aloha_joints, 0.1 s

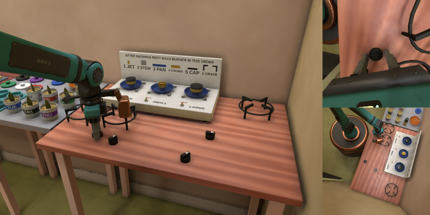R joints -13 -12 131 0 61 53, 476 97 15, 0 0 -100, 64 76 0, 47. Camera 45 -569 522, 67 56 -48, 63 -77 -2
[-0.230, -0.206, 2.281, 0.001, 1.066, 0.930, 0.43]

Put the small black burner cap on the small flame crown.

[-0.231, -0.206, 2.281, 0.001, 1.067, 0.931, 0.03]
